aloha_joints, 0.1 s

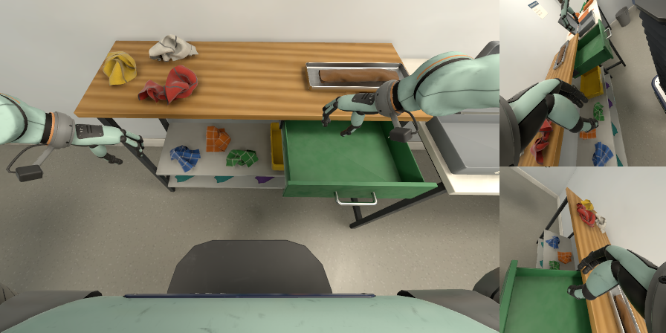R joints 117 87 -124 127 94 -23 18, 432 -209 983, 3 4 -100, 66 75 5, 34, tips 13 16 104, 18 63 105, 3 63 105. L joints 78 108 -89 131 127 -36 -32, 361 285 963, 2 -3 -100, -48 88 -4, 34, tips 13 -16 105, 18 -63 106, 3 -63 106. Torso joints 249. Base. Head 0 55. Camera 124 1 1356, 47 0 -88, 0 -100 0
[1.361, 1.878, -1.560, 2.291, 2.223, -0.623, -0.550, 0.42, 0.013, -0.016, 0.105, 0.018, -0.063, 0.106, 0.003, -0.063, 0.106, 2.035, 1.520, -2.163, 2.222, 1.641, -0.407, 0.311, 0.42, 0.013, 0.016, 0.104, 0.018, 0.063, 0.105, 0.003, 0.063, 0.105, 0.249, 0.000, 0.000, 0.000, -0.002, 0.960]

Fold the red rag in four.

[1.362, 1.878, -1.559, 2.294, 2.218, -0.623, -0.544, 0.43, 0.013, -0.016, 0.104, 0.018, -0.063, 0.105, 0.003, -0.063, 0.106, 2.034, 1.523, -2.163, 2.222, 1.643, -0.407, 0.306, 0.42, 0.013, 0.016, 0.104, 0.018, 0.063, 0.105, 0.003, 0.062, 0.105, 0.249, 0.019, 0.048, 0.001, -0.004, 0.960]
